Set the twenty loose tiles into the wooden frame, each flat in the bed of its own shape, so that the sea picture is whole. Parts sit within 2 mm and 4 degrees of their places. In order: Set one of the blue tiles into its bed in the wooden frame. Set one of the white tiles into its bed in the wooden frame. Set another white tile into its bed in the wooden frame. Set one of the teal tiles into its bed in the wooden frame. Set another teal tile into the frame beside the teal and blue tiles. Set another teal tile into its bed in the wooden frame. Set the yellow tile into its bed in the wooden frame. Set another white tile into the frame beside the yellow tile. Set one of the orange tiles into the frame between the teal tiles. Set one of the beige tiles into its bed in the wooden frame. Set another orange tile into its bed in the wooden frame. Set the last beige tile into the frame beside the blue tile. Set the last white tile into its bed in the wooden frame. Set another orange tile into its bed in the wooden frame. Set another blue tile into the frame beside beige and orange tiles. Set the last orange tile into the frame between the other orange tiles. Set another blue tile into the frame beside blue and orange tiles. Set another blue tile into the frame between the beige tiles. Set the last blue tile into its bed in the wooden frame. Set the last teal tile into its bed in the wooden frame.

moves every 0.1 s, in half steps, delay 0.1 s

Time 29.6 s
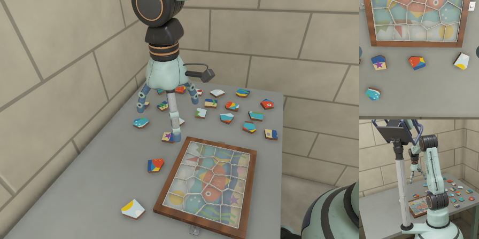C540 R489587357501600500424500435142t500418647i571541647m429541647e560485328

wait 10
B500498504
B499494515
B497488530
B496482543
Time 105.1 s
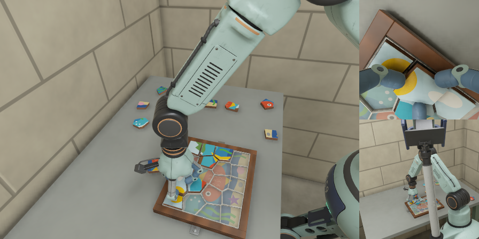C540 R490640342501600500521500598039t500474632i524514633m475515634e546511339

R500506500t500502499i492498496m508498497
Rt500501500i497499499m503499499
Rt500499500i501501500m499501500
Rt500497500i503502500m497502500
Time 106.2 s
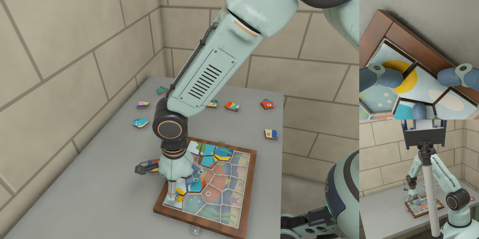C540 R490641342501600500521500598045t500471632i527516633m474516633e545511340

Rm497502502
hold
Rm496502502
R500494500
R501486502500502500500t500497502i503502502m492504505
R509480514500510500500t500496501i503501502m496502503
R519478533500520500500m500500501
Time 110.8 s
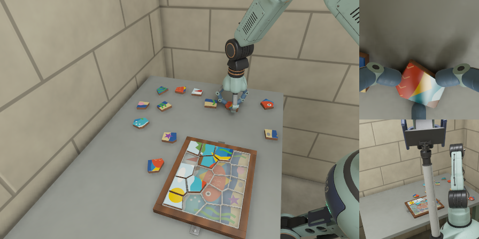C540 R545645439499600501583501444044t500469634i526514633m474514633e571514390

Rt500503498i492496496m508496496
Rt500504498i491496496m509496496
R500498500
R500488500
R499474498500498500500
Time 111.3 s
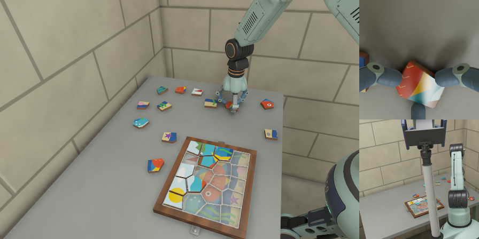C540 R545644439499600501583501444043t500470633i526514633m474514633e572514390

R496462491500490500500
R491458479500478500500
R483466459500456500500
R475476441500436500500
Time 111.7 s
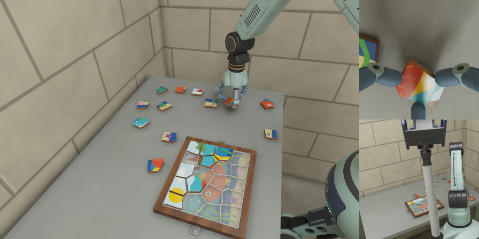C540 R544636435499600501589501455043t500470633i526514633m474514633e573508384

R473488434500428498500
R473496434499428498500
R471500431498428500500
R471500431500428500500
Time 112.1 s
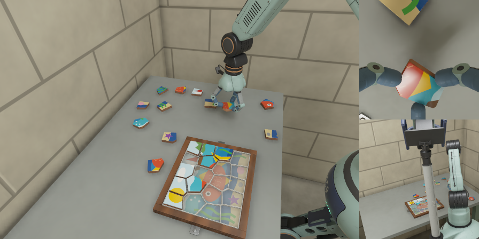C540 R538634421500600500600500507043t500470633i526514633m474514633e570504376

R473500432500428500500
R471500433498428500500
R473500434498428500500
R473500434500428500500
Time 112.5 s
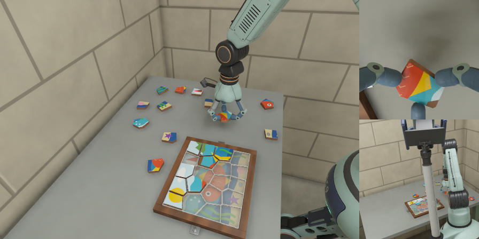C540 R531634406500600500581500559043t500470633i526514633m474514633e567501369

R473500434500430500500
R471500431498428500500
R473500434498428500500
R473500434500428500500
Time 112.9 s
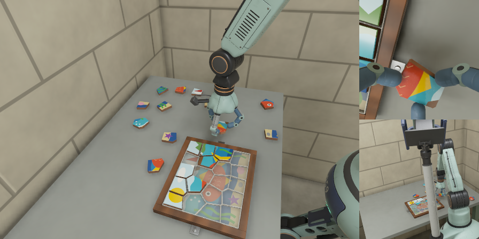C540 R526634393500600500545500589043t500470633i526514633m474514633e565500364

R473500434500430500500
R471500431500428500500i491497496m510497496
R473500434498428500500
R473500434498430500500
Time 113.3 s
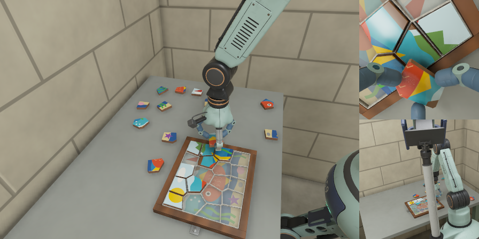C540 R519634377500600500484500599043t500470633i526514633m474514633e562499355

R473502434500430500500
R473506432500428500500
R473506432498428500500
R472506436498432500500
